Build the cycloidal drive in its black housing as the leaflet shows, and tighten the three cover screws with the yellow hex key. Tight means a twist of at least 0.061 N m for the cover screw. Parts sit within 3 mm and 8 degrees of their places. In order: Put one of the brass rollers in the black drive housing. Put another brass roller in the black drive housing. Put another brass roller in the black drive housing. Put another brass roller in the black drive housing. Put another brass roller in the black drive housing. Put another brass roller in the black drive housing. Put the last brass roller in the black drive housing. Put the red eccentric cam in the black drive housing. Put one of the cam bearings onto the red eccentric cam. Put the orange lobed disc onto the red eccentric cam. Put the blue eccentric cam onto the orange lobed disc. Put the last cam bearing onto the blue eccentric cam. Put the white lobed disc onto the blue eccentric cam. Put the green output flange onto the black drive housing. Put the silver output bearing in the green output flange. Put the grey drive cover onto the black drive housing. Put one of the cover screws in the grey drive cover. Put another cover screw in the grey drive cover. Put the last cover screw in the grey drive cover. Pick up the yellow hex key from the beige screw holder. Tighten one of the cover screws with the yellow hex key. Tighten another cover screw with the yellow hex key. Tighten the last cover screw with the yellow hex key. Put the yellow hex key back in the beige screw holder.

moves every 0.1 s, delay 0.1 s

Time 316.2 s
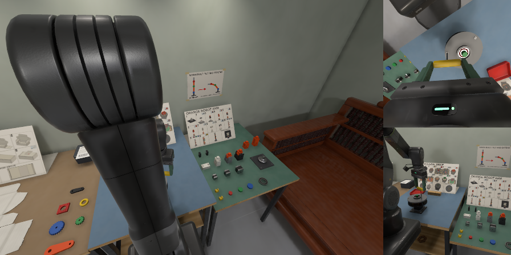C536 R467636351500600500400500497071e477512287

R500499500500445500500
R500499500500446500500
R500500500500446500500
R500500500500445500500
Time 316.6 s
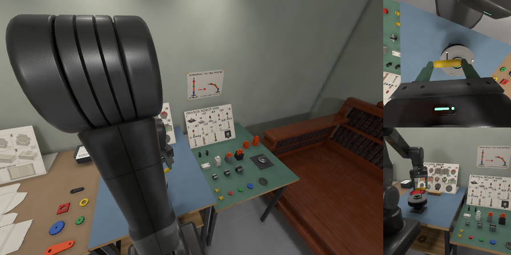C536 R467636351500600500434500425071e476512287

R500500500500445500500
R500499500500445500500
R500500500500445500500
R501500500501446500500
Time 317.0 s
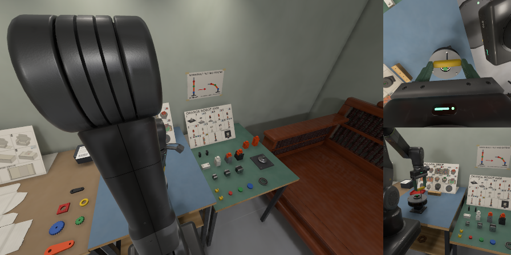C536 R467636351500600500510500401071e476512287

R501500499501446500500
R500499499500445500500
R499499500500445500500
R500500501500445500500
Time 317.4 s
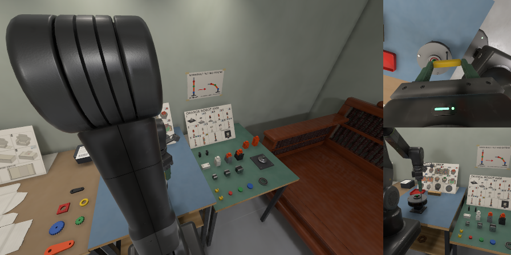C536 R467636351500600500580500439071e477512287

R500500500500449500500
R500500500500468500500
hold
hold
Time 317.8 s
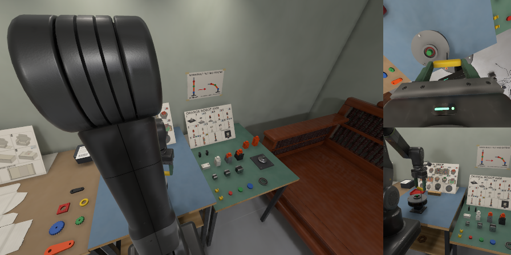C536 R467636351500600500600500494071e476512287

R500500500500500500500
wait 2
R500502500
R500505500500504500500
R500504500500523500500
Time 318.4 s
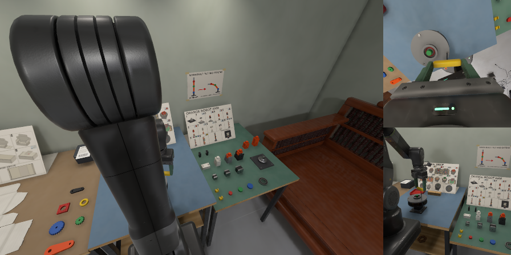C536 R467637351500600500600500494071e476512288

R500502499500543500500
R500501499500552500500
R500501499500554500500
R500501499500555500500
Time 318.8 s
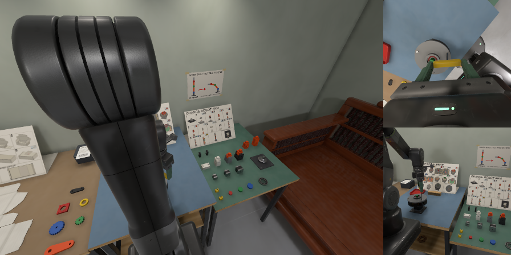C536 R467638351500600500577500436071e476512288

R500501499500555500500
R500501499500555500500
R500500499499555501500
R500500499499555501500
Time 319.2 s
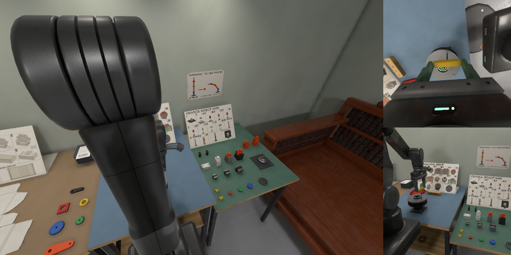C536 R467638351500600501506501400071e476512288

R500500499500555500500
R500500499500555500500
R500500500499555500500
R500500500499555501500
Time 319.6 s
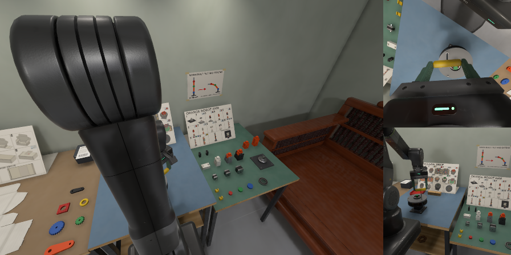C536 R467638351500600501431500428071e476512288

R500500499500554500500
R500500499500554500500
R500500500500555500500
R500500500499555500500
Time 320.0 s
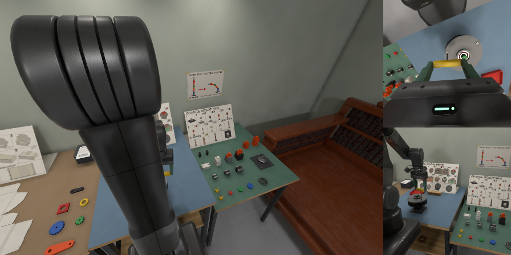C536 R467638351500600500400500501071e476512288

R500500500500554500500
R500500500500555500500
R500500500500555500500
R500500500500554500500
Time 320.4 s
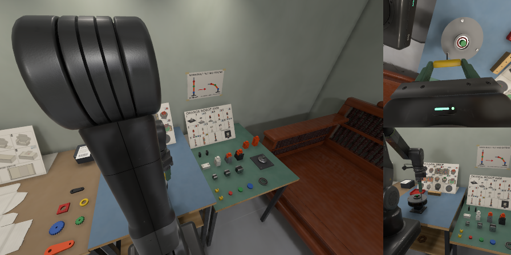C536 R467638351500600500433500574071e476512288

R500500500500554500500
R501500500500555500500
R501500500500555500500
R501500500500555500500
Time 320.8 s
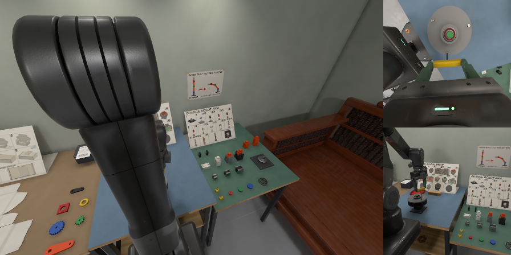C536 R467638351499600500509500600071e476512288

R500500499500551499500
R500500499500532499500
hold
hold
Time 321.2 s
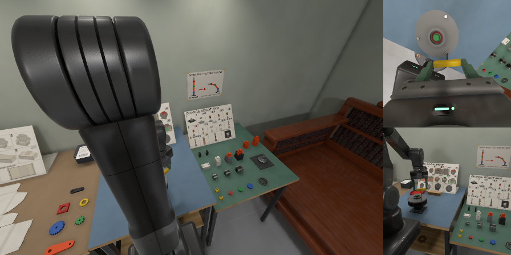C536 R467638351500600501563500578071e476512288

hold
R501497500500477500500
R500495500500455500500
R500496500500446499500
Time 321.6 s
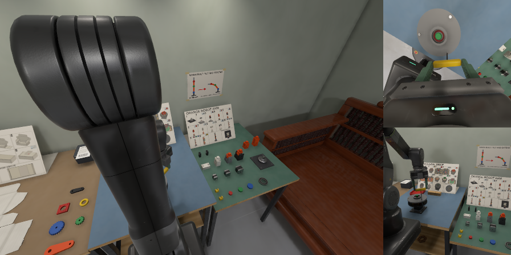C536 R467637351499600500543500590071e476512288

R500498500500446499500
R500499500500446500500
R500500500500446500500
R500500499500445500500
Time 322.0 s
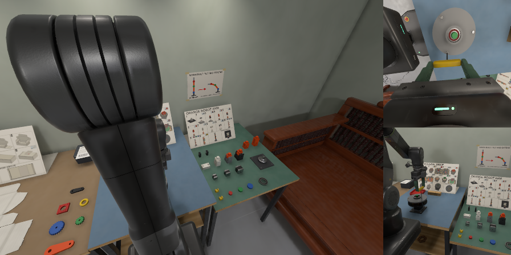C536 R467636351500600501464500593071e476512287

R500500499500445500500
R500500500500446500500
R500500500500446500500
R500500500500445500500
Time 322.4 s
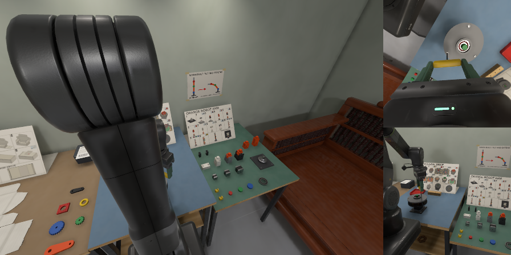C536 R467636351500600500407499538071e476512287

R500499500500445499500
R500499500500445499500
R500500500500445500500
R500500500500446500500
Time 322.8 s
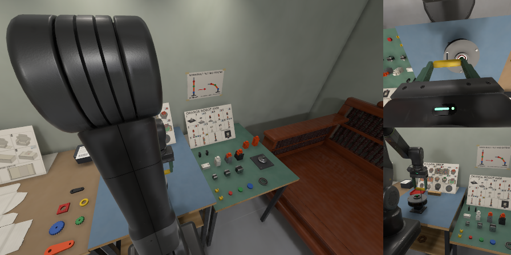C536 R467636351500600500410500457071e476512287

R500500500500446500500
R500500500500445500500
R501500500500445500500
R500499500500445500500
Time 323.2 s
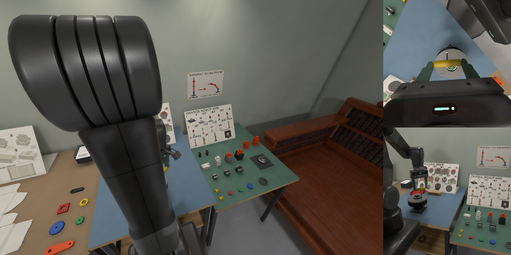C536 R467636351500600500469500405071e476512287

R500499500500445500500
R500500500501445500500
R500500500501446500500
R500500500500446500500
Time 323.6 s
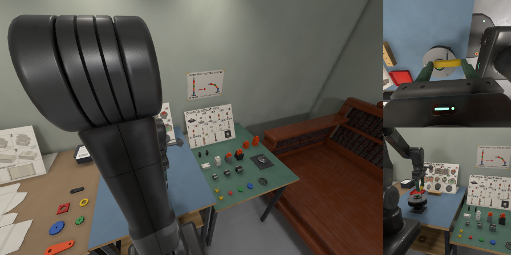C536 R467636351500600500549500413071e476512287

R500499500500445500500
R500500500500445500500
R500500500500449500500
R500500500500468500500
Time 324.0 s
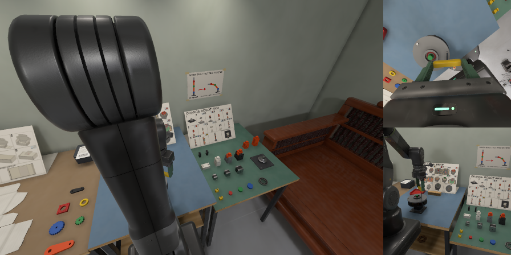C536 R467636351500600500597500476071e476512287

hold
hold
R500499499500500500500
R500500500
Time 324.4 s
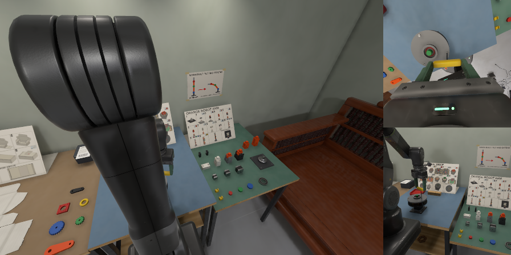C536 R467636351500600500600500494071e476512287

R500503500
R500506500500503500500
R500504500500522500500
R500501499500543500500
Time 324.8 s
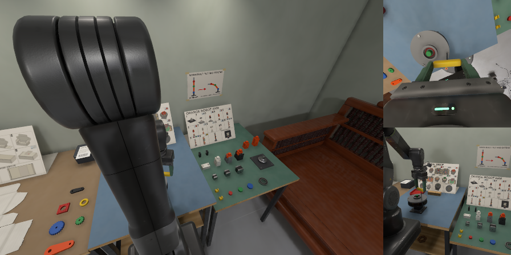C536 R467638351500600500599500489071e476512288

R500501499500553500500
R500501499500555500500
R500501499500555500500
R500501499500555500500
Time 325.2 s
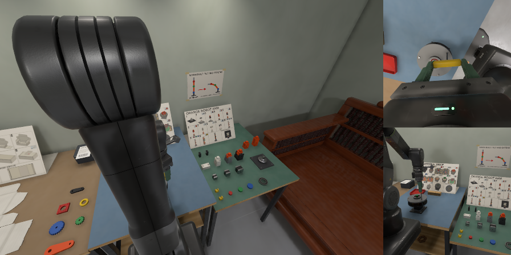C536 R467638351500600501563500422071e476512288

R500501499499555500500
R500500499499555501500
R500500499500555501500
R500500499500555500500
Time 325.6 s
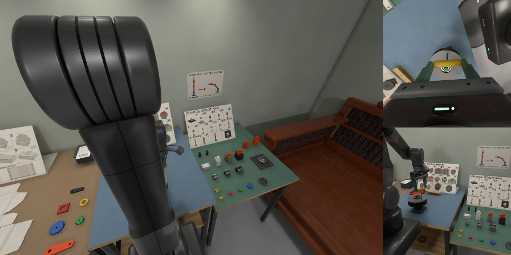C536 R467638351500600500485500401071e476512288

R500500499499555500500
R500500500499554500500
R500500499500554500500
R500500499500555500500
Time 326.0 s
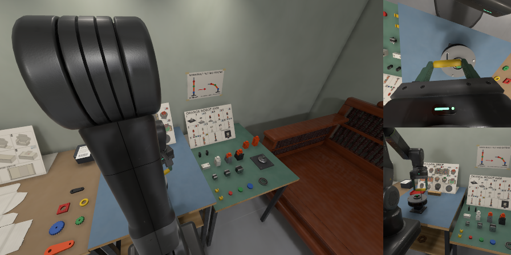C536 R467638351500600500418500443071e476512288

R500500500500555500500
R500500500499555500500
R500500500500555500500
R500500500500555500500
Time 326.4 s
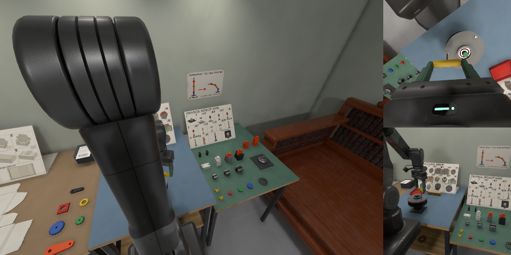C536 R467638351500600500402500522071e476512288

R500500500500554500500
R500500500500554500500
R500500500500555500500
R501500500500555500500
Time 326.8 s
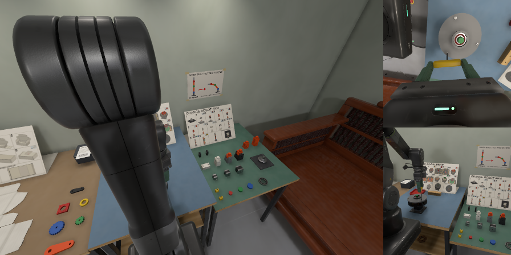C536 R467638351500600500449500586071e476512288

R501500500500555500500
R501500499500555500500
R500500499500554499500
R500500500500550499500
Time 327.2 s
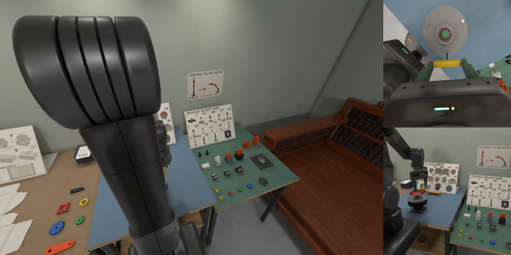C536 R467638351499600500529500596071e476512288

R501500500499532500500
R501500500500512500500
hold
hold
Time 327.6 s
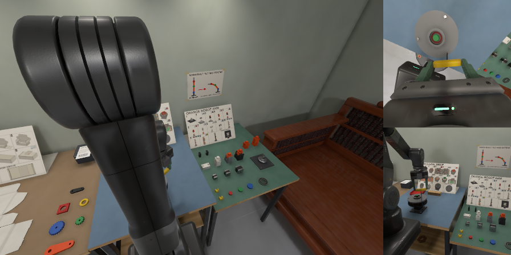C536 R467638351499600500563500578071e476512288

R500497499500477500500
R500495499500454500500
R500496500500446499500
R500498500500446499500
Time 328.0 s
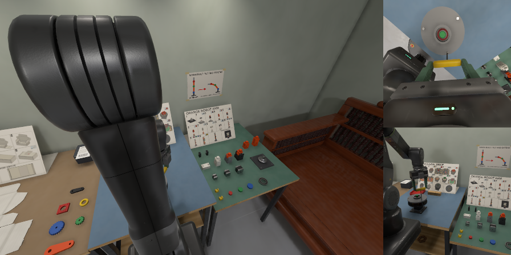C536 R467637351500600500524500597071e476512287

R500499500500446500500
R500500500500446500500
R500500500500446500500
R500500500500445500500
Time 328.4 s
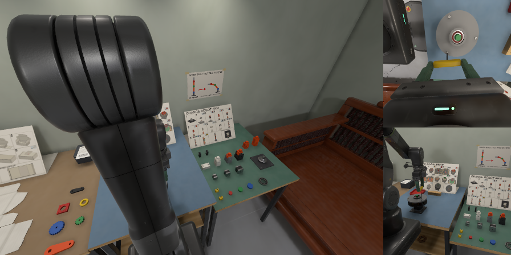C536 R467637351500600500446500584071e476512287

R500500500500445500500
R500500500500446500500
R500499499500446500500
R500499499500445500500
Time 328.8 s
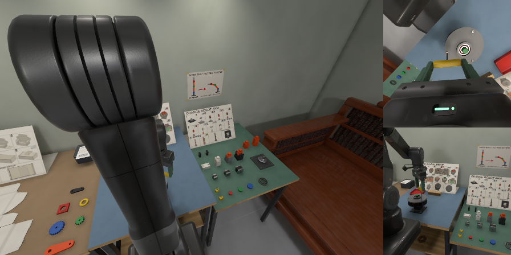C536 R467637351500600500402500518071e476512287

R500500500500445499500
R500500500500445499500
R500500500500446500500
R501500500500446500500
